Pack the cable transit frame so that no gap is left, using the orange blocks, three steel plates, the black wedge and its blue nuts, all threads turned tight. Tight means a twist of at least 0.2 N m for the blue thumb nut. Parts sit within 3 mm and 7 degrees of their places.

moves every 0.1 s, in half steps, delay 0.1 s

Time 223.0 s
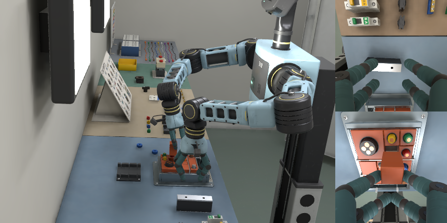C522 R523681626527596502494500600023t519481630i519521631m481506626r481494626e533616697 L530671550500600499400500495038t519527631i519473632m481473631r481526631e587597503

hold
hold
R502502504
R502504504500496502500
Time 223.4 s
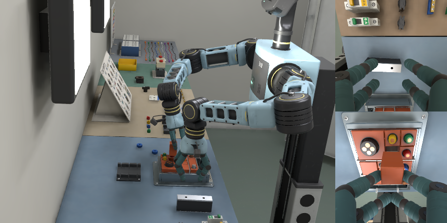C522 R523681626526597502494500600023t519481630i519521631m481506626r481494626e533616697 L530671549500600500400500495038t519527631i519473632m481473631r481526631e588597503

R502508504
R502508504500494502500
R502510504502494500500
R502510504
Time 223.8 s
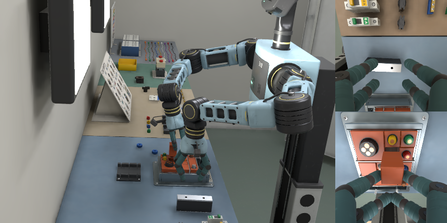C522 R523682626525597502492500600023t519481630i519521631m481506626r481494626e533617697 L530671550500600499400500495038t519527631i519473632m481473631r481526631e587597503

R504512502
R502512502
R502514502
R502512504
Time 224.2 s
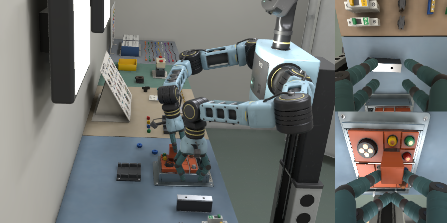C522 R523684626525597504490499600023t519481630i519521631m481506626r481494626e533617696 L530671549500600500400500495038t519527631i519473632m481473631r481526631e587597503

R504512502
R502512502
R502512502
R502512502
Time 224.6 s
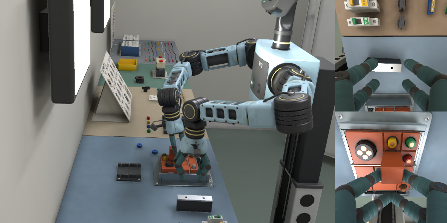C522 R523687627526597504490499600023t519481630i519521631m481506626r481494626e533619696 L530671550500600499400500495038t519527631i519473632m481473631r481526631e587597503

R502512502
R502514502
R502514502
R502514502
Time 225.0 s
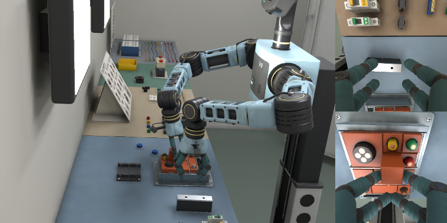C522 R523689627525597504490499600023t519482630i519521631m481506626r481494626e533619696 L530671550500600499400500495038t519527631i519473632m481473631r481526631e587597503

R502512502
R504512502
R504512502
R502512502
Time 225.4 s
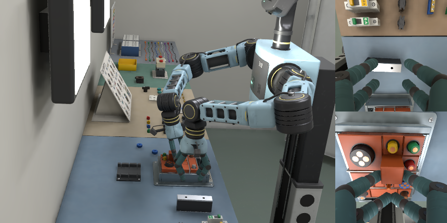C522 R523692627526597504490499600023t519481630i519521631m481506626r481494626e534621695 L530671549500600499400500495038t519527631i519473632m481473631r481526631e587597503

R502510502
hold
hold
hold
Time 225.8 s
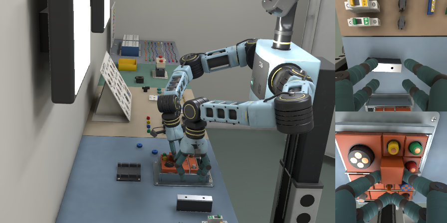C522 R523693626525597504490499600023t519481630i519520631m481506626r481494626e534621695 L530671549500600500400500495038t519527631i519473632m481473631r481526631e587597503

R500500502
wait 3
Rt500513496i500478491m500493497r500507497
Rt500506498i500490497m500497499r500503499
R500502504t500499500i500501500m500501500r500499500
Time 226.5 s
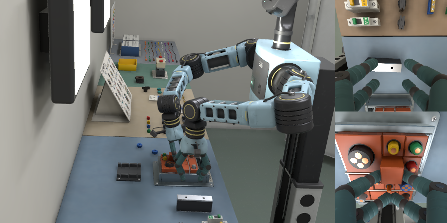C522 R523693626525597504491499600023t519481631i519520631m481506626r481494626e534621695 L530671550500600499400500495038t519527631i519473632m481473631r481526631e587597503

Rt500497500i500503500m500503500r500497500
Rt500496500i500505500m500505500r500495500
hold
Ri500506500
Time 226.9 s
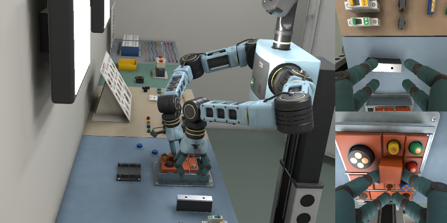C522 R523693626525597504491499600028t519477631i519521630m481509626r481490626e534621695 L530671549500600500400500495038t519527631i519473632m481473631r481526631e587597503

Ri500507501
Rt500499500i500509501m500506501r500495501
Rt500498500i500512502m500511503r500490503
Rt500498500i500513502m500512504r500488504
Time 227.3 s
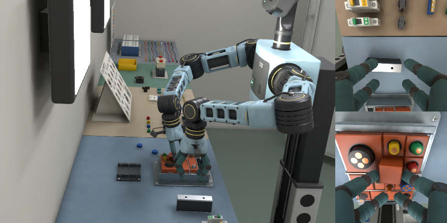C522 R523693626525597503490499600030t519476631i519522629m481513627r481487627e534621695 L530671549500600500400500495038t519527631i519473632m481473631r481526631e587597503

Rt500498500i500515502m500510503r500490503
Ri500516502m500507502r500493502 L502498504500502500500t500502500i500498499m500497500r500503500
R498484508i500517502 L501506508500520500500
R497462514i500517502m500503501r500497501 L503514516500544500500
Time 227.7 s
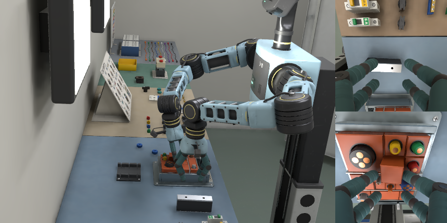C522 R523693626525597503490499600034t519474631i519524630m481524630r481476630e534621695 L530671549500600500400500496040t519528631i519472631m481472631r481527631e587597503

R495446544498500504500i500517502 L505522520500564500500i500499500m500499500
R497442580498500508500i500509501 L507524522500576500500
R497448618497500512500i500493500 L509524523500580500500
R497456642499500514500i500488499 L511524523500580502500
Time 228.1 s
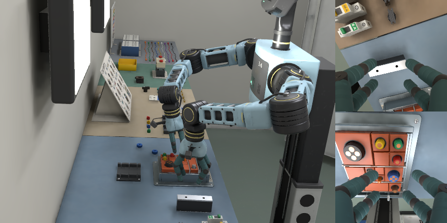C522 R522685634522597502490500600050t519473631i519539632m481526631r481474631e534618702 L530675552500600500405500531042t519529631i519471631m481471631r481529631e585597504

R496462656499500516500 L511526523500580502500e482500507
R496464662499500516500 L509526523500580502500e477496509
R496466664499500516500 L507526522500580500500
R494466664499500514500 L507526522500580500500
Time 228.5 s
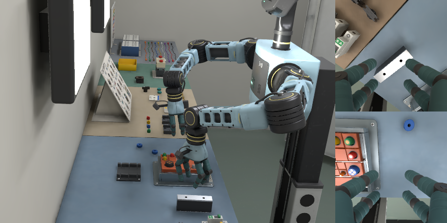C522 R521679659513599501491501600038t519473631i519528631m481526631r481474631e543612725 L531679556500600500430500571042t519529631i519471631m481471631r481529631e583598505

R494466664499500514500i500499500 L507526520500580500500e482516505
R494466660499500514500 L509526519502580500500e486518507
R497470638501500514500 L509526517502578500500e483514509
R499478610501500510500 L507528514500574500500
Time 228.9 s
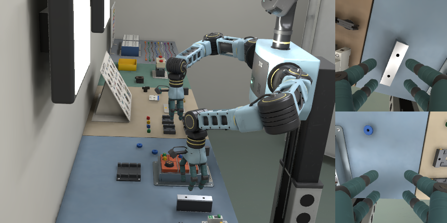C522 R519672689503600499491501600038t519473631i519527631m481526631r481474631e566605747 L532684560500600500475500597042t519529631i519471631m481471631r481529631e579599506

R500486570502500506500 L505534512500554500500
L503540508500530500500
L502532504
L502518502
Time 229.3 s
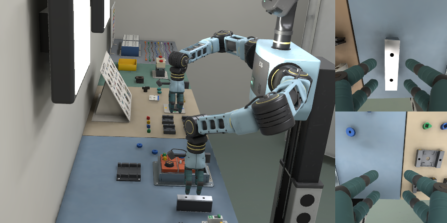C522 R519671698500600499491501600037t519473631i519527631m481526631r481474631e573604751 L533690562500600500499500600042t519529631i519471631m481471631r481529631e576601508

hold
R504498500
hold
hold
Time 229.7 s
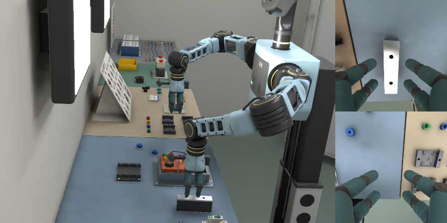C522 R519671698500600500491500600037t519473631i519527631m481526631r481474631e573604751 L533691562500600500499500600042t519529631i519471631m481471631r481529631e575601508

L502516500
L504530500
L504542500
L504544498e492524505
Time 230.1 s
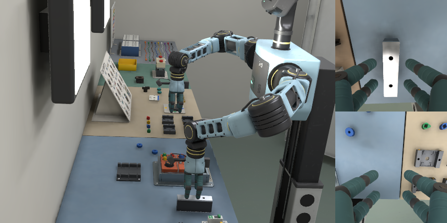C522 R519671698500600500491500600037t519473631i519527631m481526631r481474631e573604751 L533694562500600500499500600042t519529631i519471631m481471631r481529631e574602509

L502542498e494528506
L504536500t500494500i500506500m500506500r500494500e494524506
L502522500t500488500i500512500m500512500r500488500e494510504
Lt500488500i500512500r500488500
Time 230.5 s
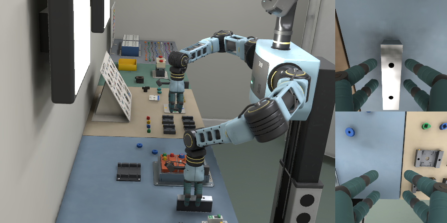C522 R519671698500600500491500600037t519473631i519527631m481526631r481474631e573604751 L533701562500600500499500600037t519526631i519473631m481473631r481527631e573606510

L502502500t500498500i500505500m500505500r500495500
Lt500493497i500510496m500510496r500490496
Lt500484492i500525488m500525488r500475488
Lt500475487i500537479m500536479r500464479
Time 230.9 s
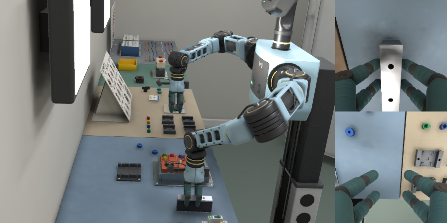C522 R519671698500600500491500600037t519473631i519527631m481526631r481474631e573604751 L533702562500600500499500600024t519520631i519479631m481479631r481520631e572606510

hold
L502494500t500477489i500535480
L502474500
L502448500
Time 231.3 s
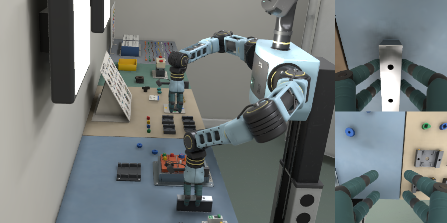C522 R519671698500600500491500600037t519473631i519527631m481526631r481474631e573604751 L533702562500600500499500600022t519518630i519480630m481480630r481519630e572606510

L504420506
L505404516500504500500
L508404537500518500500
L512418557500538500500
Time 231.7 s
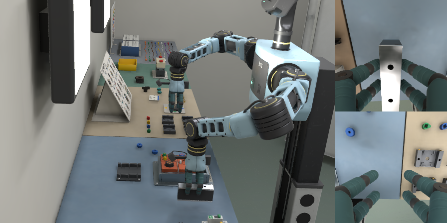C522 R519671698500600500491500600037t519473631i519527631m481526631r481474631e573604751 L534687564500600500502500600022t519518630i519480630m481480630r481519630e576602508

L517444581500558500500
L520466599500574500500e429484544
L523484614500582500500e410490564
L524492622500584500500e403490578
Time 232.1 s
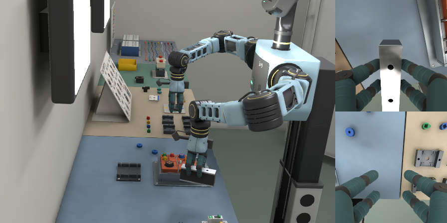C522 R519671698500600500491500600037t519473631i519527631m481526631r481474631e573604751 L536680577499600500533500594022t519518630i519480630m481480630r481519630e570600511

L528496628500586498500
L528498628502586498500
L528498628502586498500
L528498628502586500500
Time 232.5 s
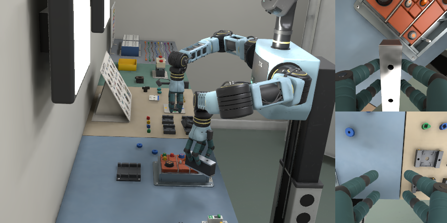C522 R519671698500600500491500600037t519473631i519527631m481526631r481474631e573603751 L540680598500600499575500567022t519518630i519480630m481480630r481519630e554599525

L528498628502586500500
L526498624502582500500
L522504602502568500500
L517508575502550500500
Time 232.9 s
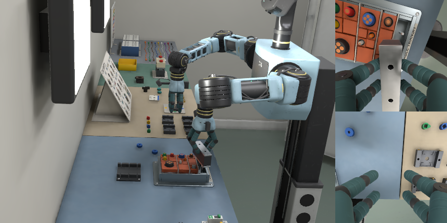C522 R519671698500600500491500600037t519473631i519527631m481526631r481474631e573603751 L544680619500600499597500524022t519518630i519480630m481480630r481519630e542600545

L511508541502530500500
hold
L502500502
hold
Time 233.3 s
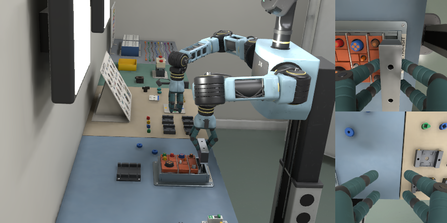C522 R519671698500600500491500600037t519473631i519527631m481526631r481474631e573603751 L545682627500600500600500506022t519518630i519480630m481480630r481519630e539602555

hold
hold
L502498500
L502502500
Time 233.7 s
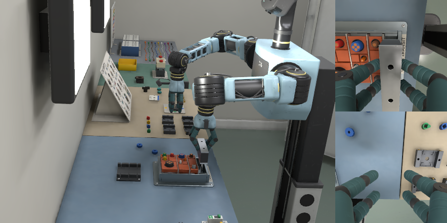C522 R519671698500600500491500600037t519473631i519527631m481526631r481474631e573603751 L545682627500600500600500506022t519518630i519480630m481480630r481519630e539602555

L502506500500500502500t500478490m500535480
L504508500498500502500
L504508500
L502508500
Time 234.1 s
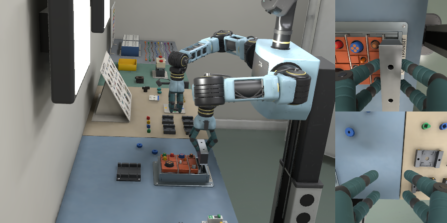C522 R519671698500600500491500600037t519473631i519527631m481526631r481474631e573603751 L545683627500600500600500506022t519518630i519480630m481480630r481519630e539603555

L502508500
L502510498
L502510498
L502512498e500502506
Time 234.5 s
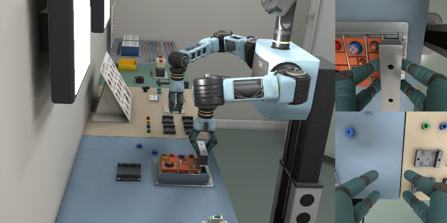C522 R519671698500600500491500600037t519473631i519527631m481526631r481474631e573603751 L545686627500600499600500506022t519518630i519480630m481480630r481519630e539604556

L502510498e500502508
L504510498e500504506
L504510498e500506502
L502510498e500508500
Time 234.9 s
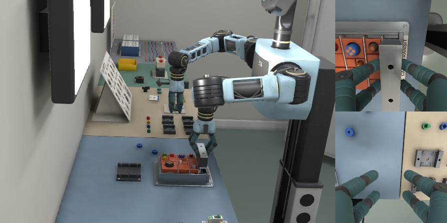C522 R519671698500600500491500600037t519473631i519527631m481526631r481474631e573603751 L545688628500600499600500506022t519518630i519480630m481480630r481519630e539605557

L502510498e500506504
L502510498e500506502
L502510498e500504504
L502510498
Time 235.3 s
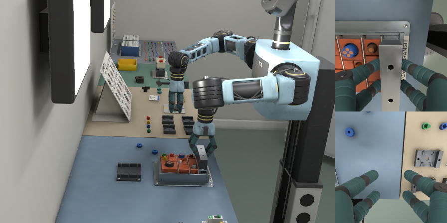C522 R519671698500600500491500600037t519473631i519527631m481526631r481474631e573604751 L545690627500600499600500506022t519518630i519480630m481480630r481519630e539606558

L502510498
L502510498
L502512498
L502512498
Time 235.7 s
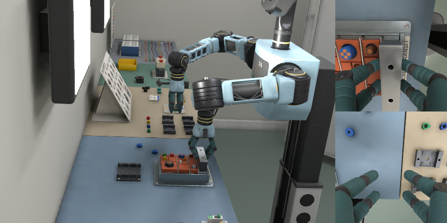C522 R519671698500600500491500600037t519473631i519527631m481526631r481474631e573604751 L545692627499600499600501506022t519518630i519480630m481481630r481519630e539607558

L502496498
hold
hold
hold
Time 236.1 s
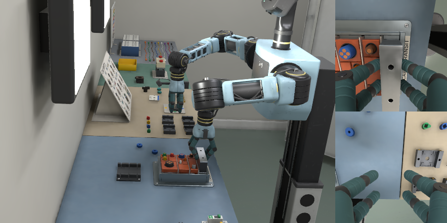C522 R519671698500600500491500600037t519473631i519527631m481526631r481474631e573604751 L545692627500600499600500506022t519519630i519480630m481480630r481519630e539607558

Lt500479491i500535480
L504496498
hold
L502492500
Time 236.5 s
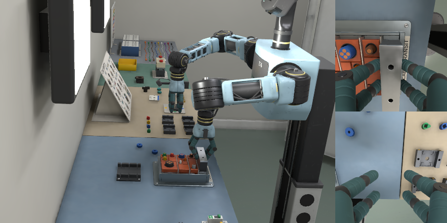C522 R519671698500600500491500600037t519473631i519527631m481526631r481474631e573604751 L545692627500600499600501506022t519519630i519480630m481481630r481519630e539607558

L502488498
L502488498500500502500
L504494496
L504500496
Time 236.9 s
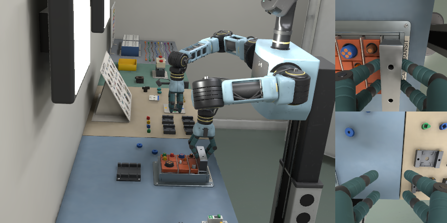C522 R519671698500600500491500600037t519473631i519527631m481526631r481474631e573604751 L545691627499600499600501506022t519519630i519480630m481481630r481519630e539606558

L504506496500500502500
L502510498
L502510498
L502510498
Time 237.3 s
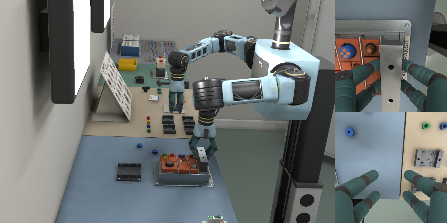C522 R519671698500600500491500600037t519473631i519527631m481526631r481474631e573604751 L545693627498600499600502506022t519519630i519480630m481481630r481519630e539607558

L502510498
L502512498
L502510498
L502510498
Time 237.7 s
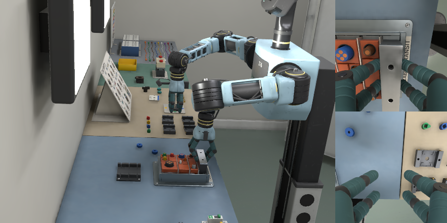C522 R519671698500600500491500600037t519473631i519527631m481526631r481474631e573604751 L545695627498600499600502506022t519519630i519481630m481481630r481519630e539608558

L502510498
L502510498
L504510498
hold
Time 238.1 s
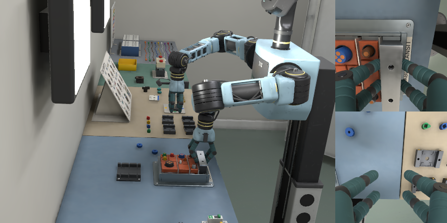C522 R519671698500600500491500600037t519473631i519527631m481526631r481474631e573604751 L545697627498600499600502506022t519519630i519481630m481481630r481519630e539609559

L502494498
hold
hold
L502494498
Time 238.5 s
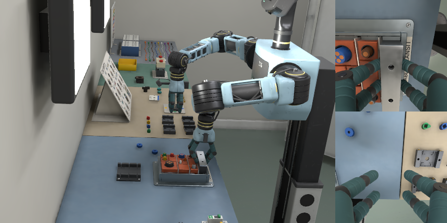C522 R518671698500600500491501600037t519473631i519527631m481526631r481474631e573604751 L545696627498600499600502506022t519519630i519481630m481481630r481519630e539609559

hold
hold
L502498498t500489496i500519492m500519492r500481492
Lt500499500i500500499m500499500r500499500
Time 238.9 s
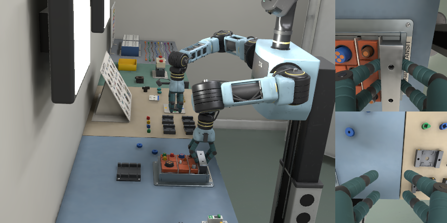C522 R519671698500600500491500600037t519473631i519527631m481526631r481474631e573604751 L545696627498600499600502506022t519519630i519481630m481481630r481519630e539609559

Lt500502500i500498500m500498500r500502500
Lt500502500i500498500m500498500r500502500
L502498498
Li500499500m500499500
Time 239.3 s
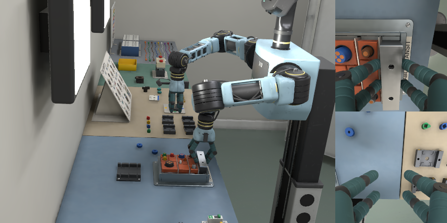C522 R519671698500600500491500600037t519473631i519527631m481526631r481474631e573604751 L545696627498600499600502506027t519522630i519478630m481478630r481522631e539609559

Lt500503500i500498500m500497500r500503500
Li500497500r500504500
hold
hold
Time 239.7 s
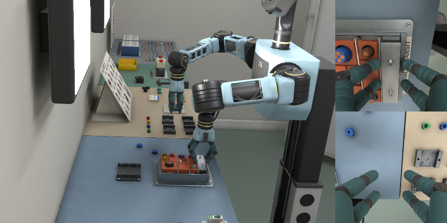C522 R519671698500600500491500600037t519473631i519527631m481526631r481474631e573604751 L545696627498600499600502506032t519524630i519476630m481476630r481524631e539609559

R492502494500498500500t500505500i500495500m500495500r500505500 L502488498
R475510482500492500500 L502468496
R446522469500484500500i500495500m500495500r500505500 L499448482t500501500m500499500
R417536453500474500500t500505500i500495500m500495500r500505500 L493436457t500501501i500499501
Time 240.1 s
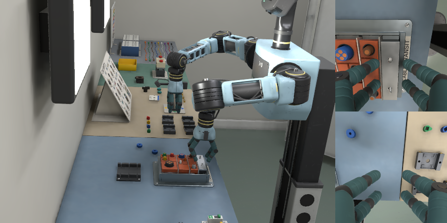C522 R516672697501600499488501599030t519477631i519523631m481523631r481477631e571604750 L545693627498600499600502506033t519525630i519475630m481475630r481526631e539608558

R395546441502468502500t500502500i500498500m500498500r500502500 L485440421t500502501i500498501m500498501r500501500
R384550433502464502500t500504499i500493498m500493498r500507498 L477450386502500498500
R382554432502462504500t500502500i500497500m500498500r500502500 L473460362
R388558435500462504500t500505498i500491497m500491497r500509497 L471466348
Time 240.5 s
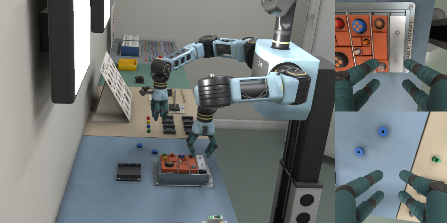C522 R496681686501600500468500595020t519482630i519518630m481517630r481483630e551609736 L541683611498600500600502506037t519527631i519474631m481473631r481526631e544599539

R409566448500468504500t500499501i500501501m500501501r500499501 L472468346
R436576464500480504500t500499501i500501501 L472468346
R463580480 L472468346498500498500
R483574491 L471468348e616488409
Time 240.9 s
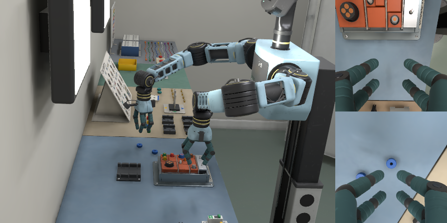C522 R483693679501600500455500589019t519482631i519517631m481517631r481483631e542616723 L536677585499600501600501506037t519527631i519474631m481473631r481526631e562595517

R496556498 L471468348e617492423
R502532500 L471470348
R502514502 L475472362
L479478386
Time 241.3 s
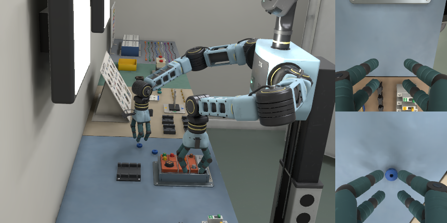C522 R482700678500600500455500589020t519482631i519518631m481518631r481482631e541619720 L532673563499600501600501506037t519527631i519474631m481473631r481526631e577595507

L487484423498500498500
L493492459
hold
hold
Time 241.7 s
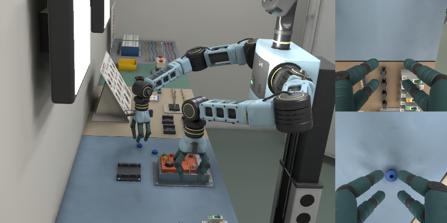C522 R482701678500600500455500589020t519482631i519518631m481518631r481482631e541619720 L529670550500600501600500506037t519527631i519474631m481473631r481526631e587596503

hold
hold
R502516498500498500500
R502534498
